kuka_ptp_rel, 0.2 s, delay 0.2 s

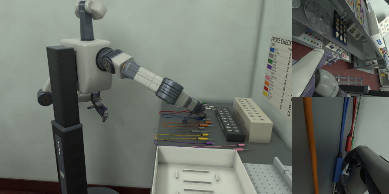R joints 20 75 -50 95 5 0 0, 570 -448 4, 74 -34 -58, 42 91 0, 2, tips 17 34 106, 19 57 108, 7 44 71, -10 40 63, -21 39 57. L joints -35 16 -11 125 79 -93 18, 98 27 15, -83 -56 -4, -51 73 46, 96, tips 15 12 123, 21 -106 124, 4 -106 125, -13 -107 122, -28 -104 102. Torso joints 770. Base. Camera -656 -1246 591, 64 70 -31, 74 -67 1

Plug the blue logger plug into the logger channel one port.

R: PTP_REL {A1 0.09, A2 0.40, A3 -0.03, A4 0.58, A5 0.14, A6 -0.29, A7 0.13}
R: GRIP(0.2)
R: SET_thumb({thumb_x 0.0, thumb_y 1.0, thumb_z -0.2})
R: SET_index({index_x 0.1, index_y -1.0, index_z -0.3})
R: SET_middle({middle_x 0.0, middle_y 0.0, middle_z -1.7})
R: SET_ring({ring_x 0.1, ring_y -0.1, ring_z -1.3})
R: SET_little({little_x -0.2, little_y 0.0, little_z -1.2})
